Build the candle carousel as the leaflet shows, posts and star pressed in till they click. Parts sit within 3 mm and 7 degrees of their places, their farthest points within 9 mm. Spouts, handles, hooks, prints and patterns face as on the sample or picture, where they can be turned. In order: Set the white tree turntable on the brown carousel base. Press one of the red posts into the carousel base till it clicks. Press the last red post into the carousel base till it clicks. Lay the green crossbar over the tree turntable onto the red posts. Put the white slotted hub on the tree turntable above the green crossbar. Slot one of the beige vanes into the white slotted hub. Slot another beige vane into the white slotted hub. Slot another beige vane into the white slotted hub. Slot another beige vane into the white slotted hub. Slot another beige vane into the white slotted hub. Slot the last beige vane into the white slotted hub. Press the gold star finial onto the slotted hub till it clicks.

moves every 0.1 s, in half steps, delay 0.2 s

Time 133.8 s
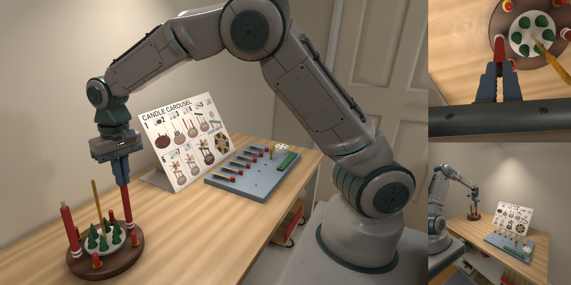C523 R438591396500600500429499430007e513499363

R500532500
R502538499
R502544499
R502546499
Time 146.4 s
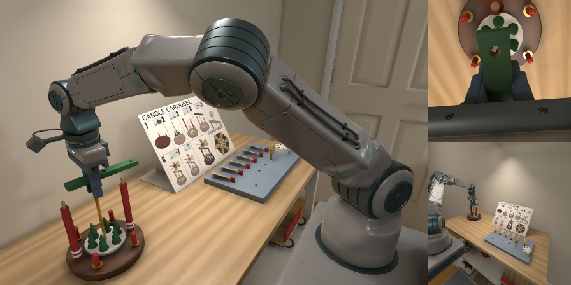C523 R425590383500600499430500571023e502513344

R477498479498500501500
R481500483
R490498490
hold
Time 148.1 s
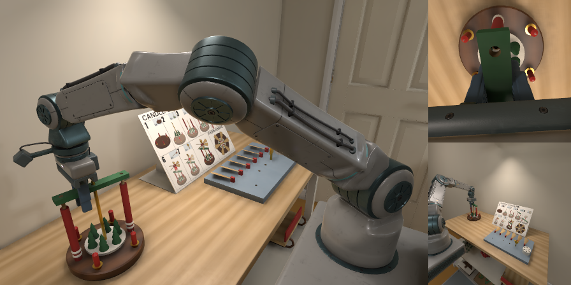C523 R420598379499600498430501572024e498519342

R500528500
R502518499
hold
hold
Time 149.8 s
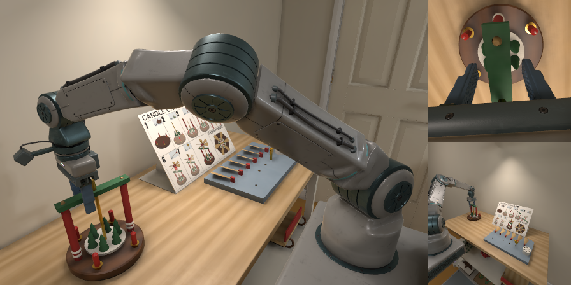C523 R422591380499600498427501569080e501514344

R577438574500482500500e548442521
R587464584502482499500
R594488588502480499500
R595500589499478498500
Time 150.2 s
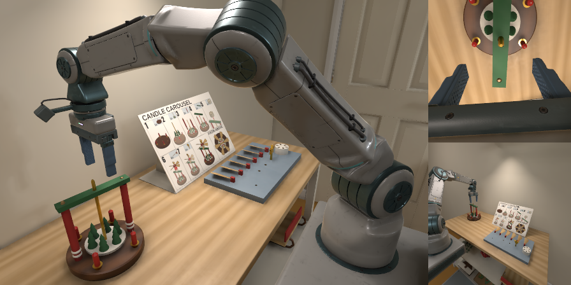C523 R435575392499600498420500560080e511501349

R596506591499478498500
R594512592502478499500
R595516589502476499500
R594518588502476499500e526482538
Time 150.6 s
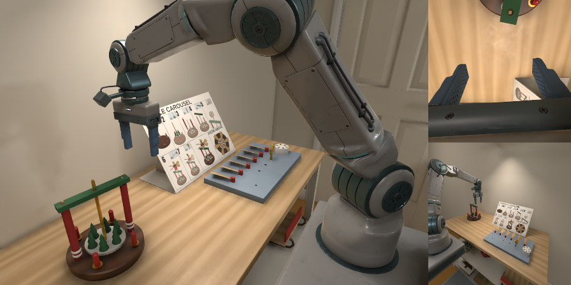C523 R452574409499600498412500548080e518495355

R592522589500476500500
R591524587500474500500
R592526589501474497500
R595526589501474497500
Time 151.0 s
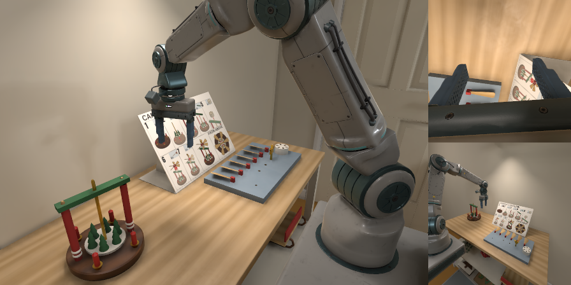C523 R474579429499600499405500530080e526489367

R594526588500474500500
R592526589500474500500e507504553
R592526589502474499500e500510555
R591526587502474499500e502512558
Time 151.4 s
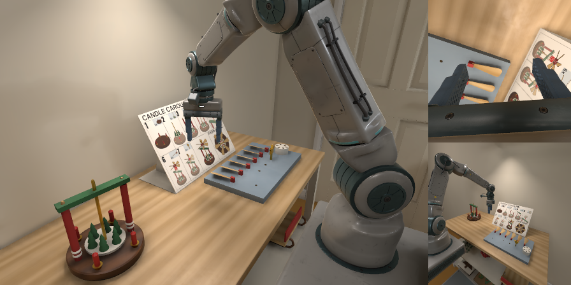C523 R493584448500600499401500511080e528489378

R593526586500474500500
R594526588500474500500
R592526589502474499500
R591526587502476499500
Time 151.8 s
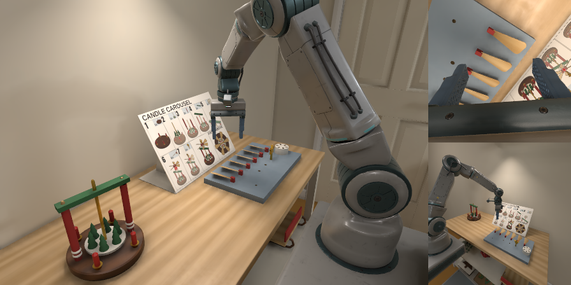C523 R513590466500600499400500492080e530492392

R594526588500476500500
R594526588500476500500e518534582
R592526589500478500500
R591526587502478499500
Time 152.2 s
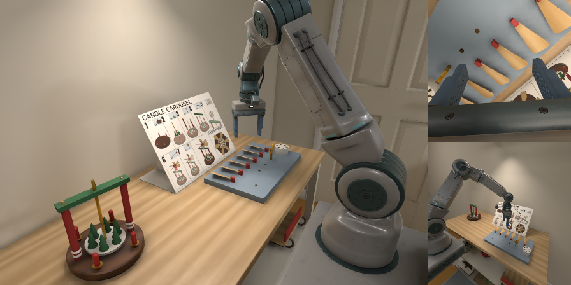C523 R532595485500600499403500475080e533498409

R593528586502480499500
R593528586500480500500
R590534585501482502500
R586542581501484502500
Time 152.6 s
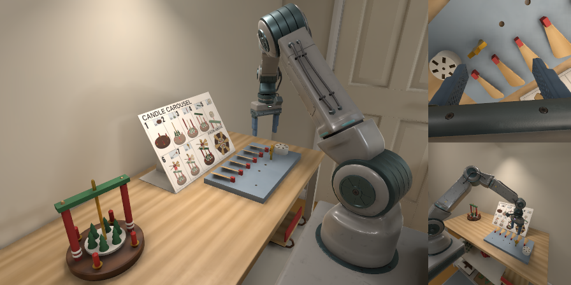C523 R551601503500600499408500460080e541507426

R568558565502486499500e536564565
R546568546502490499500e522560552
R521560522502494499500
R509540509
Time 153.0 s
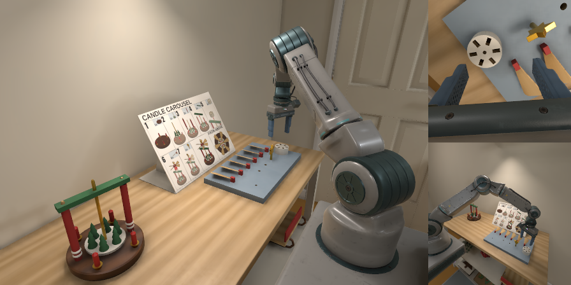C523 R568611518500600499413499450080e549521441

R500520500502498499500
R499508498
hold
R500500500
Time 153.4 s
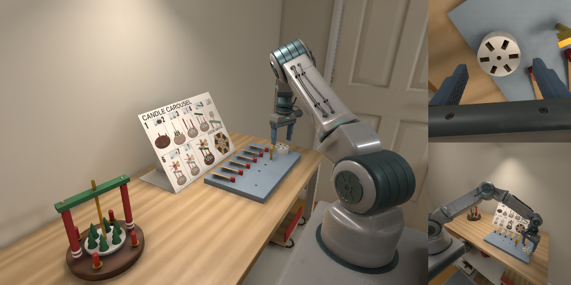C523 R569619520500600500415500448080e550523443

hold
hold
R504508495
R507520492
R505532493
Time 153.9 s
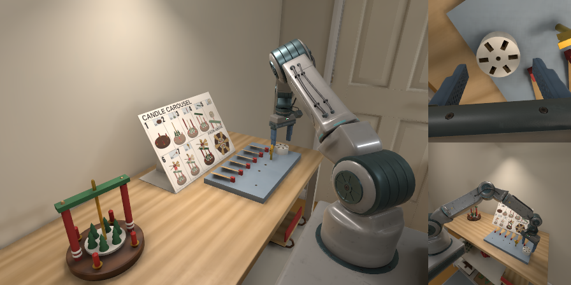C523 R569619520500600500415500448080e550523443

R503540496
R502534499
R502520499501498502500
hold
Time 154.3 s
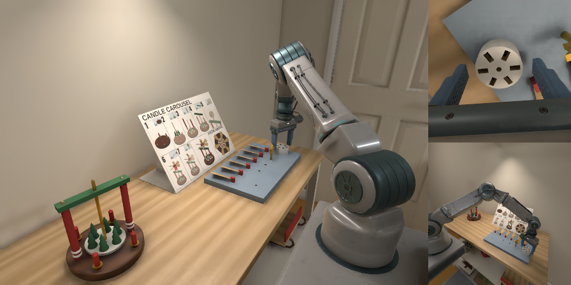C523 R570626519500600500415500448080e550526444

hold
R498500501
R498500501500500500460
R500500500500500500460
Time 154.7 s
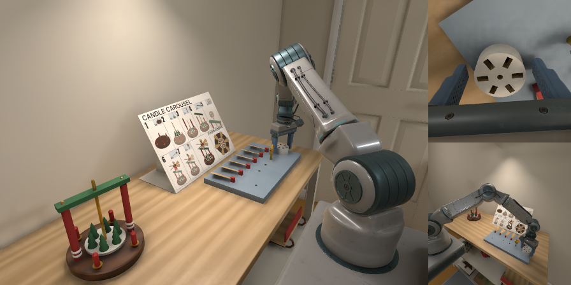C523 R571628519499600500415500447080e551526445

R500500500500500500460
R500500500500500500490
R500500500500500500490
R500500500500500500490
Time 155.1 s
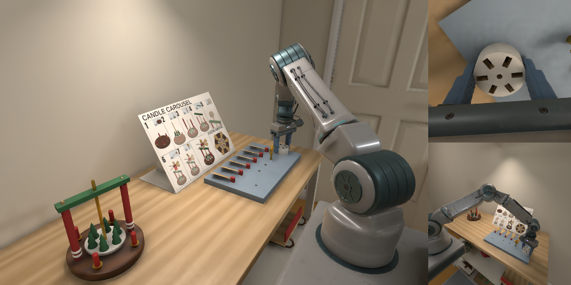C523 R571628519499600500415500447057e551526445

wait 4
R499484498
R498462496
R487430489
R473408476
R455402456499498498500e470434441
R438410441e463432429
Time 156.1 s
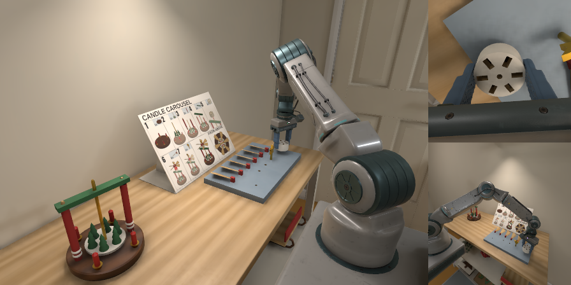C523 R569618517499600501415500447057e549518439

R422430429498496501500e462434423
R414446422498496501500
R411462417
R407472414500496500500
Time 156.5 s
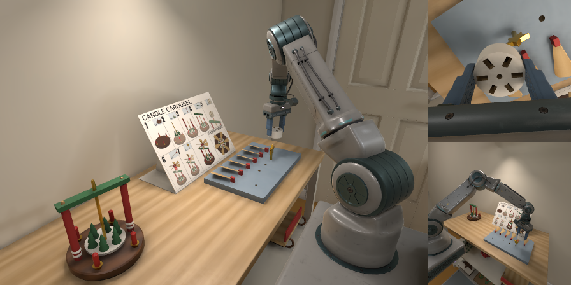C523 R555601505499600500416500445057e542504423

R406478412
R406478412498496501500
R407480414498496501500
R407480414500496500500
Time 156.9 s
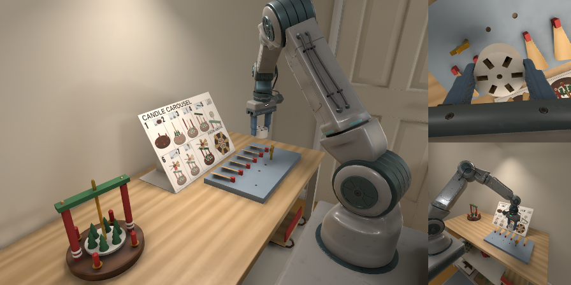C523 R538596489500600501417500444057e538497410

R406480412500496500500e486476430
R406480412498496501500
R404480413498496501500
R407480414500496500500
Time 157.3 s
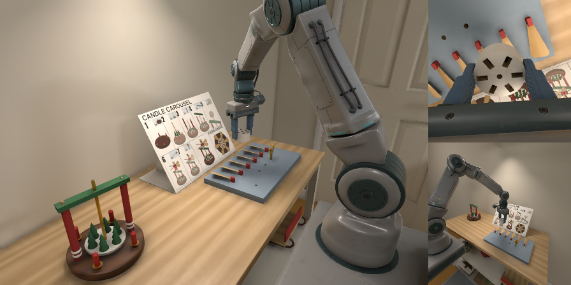C523 R516591468500600500419500441057e535489392

R406480412500494500500
R404482413
R405482415498496501500
R407480414498496501500
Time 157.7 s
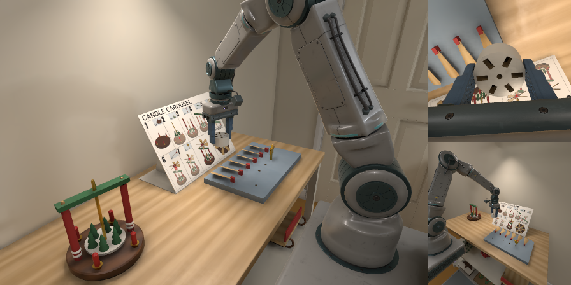C523 R497587450500600500421500438057e534487381

R406480412500496500500
R406480412500496500500e478506460
R404482413498496501500
R406480412498496501500
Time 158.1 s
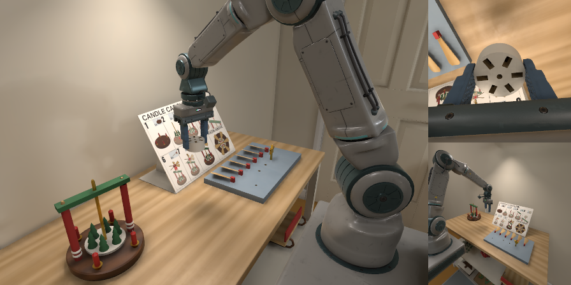C523 R477583432500600500423500436057e531487373

R407480414500496500500
R406480412501496502500
R406482412500496500500
R406482412498496501500
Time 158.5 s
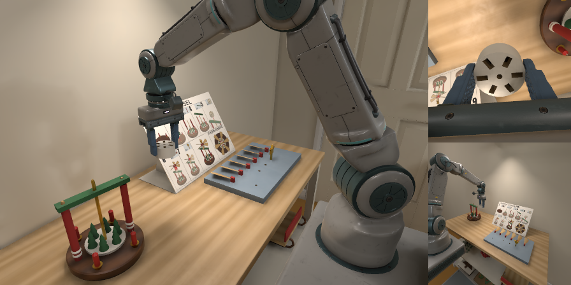C523 R457579414500600500425500434057e525490367

R407482414
R408482416501498502500e450538468
R417486424501498502500e451540470
R432494435
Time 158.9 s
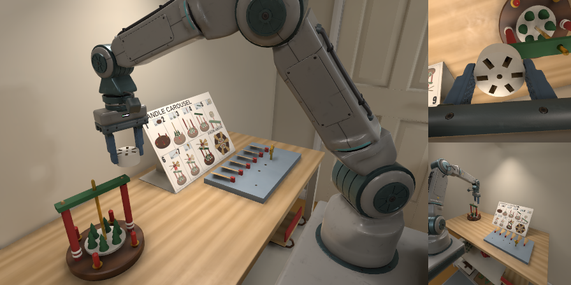C523 R438575395500600500426500433057e515497361

R458504461498498501500
R482512485
R496512497
R500506500
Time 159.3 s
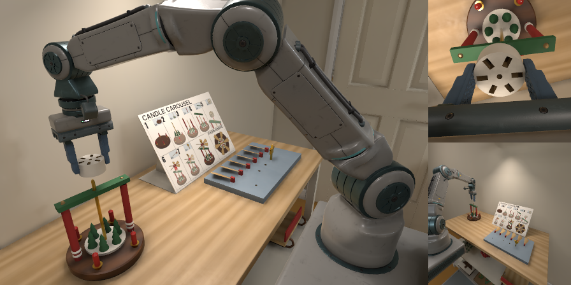C523 R426574384500600500427499431057e509503358

R500502500
hold
hold
hold
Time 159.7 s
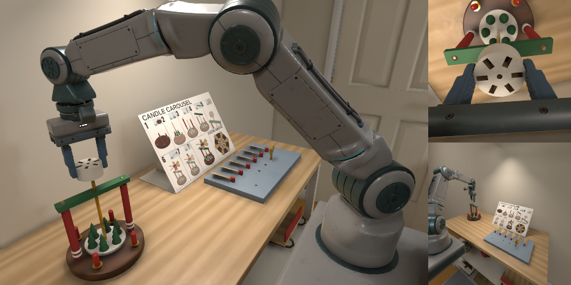C523 R425576384499600499427499431057e508503358

R501510502
R504520503502500499500
R504522503
R503518501
R500520500
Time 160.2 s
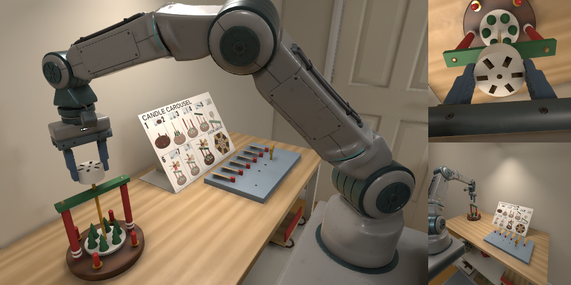C523 R426579384500600500427500431057e508503358

R500522500
R500514500
hold
hold
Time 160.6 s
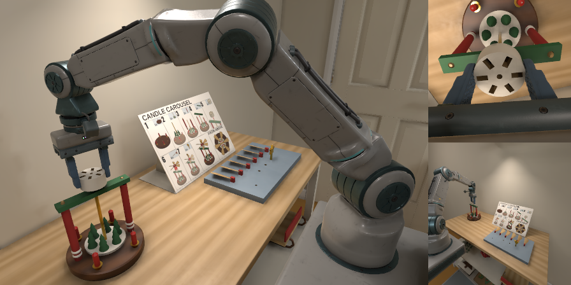C523 R426582384500600500427500431057e507504357

R500502500500500500519
hold
hold
hold
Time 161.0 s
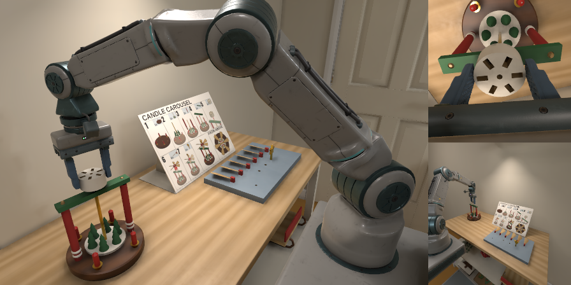C523 R426583384500600500427500431076e507504357

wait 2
R500510500500498500500
R500522500
R500526500497498499500
R500524500
R501522502500498500500
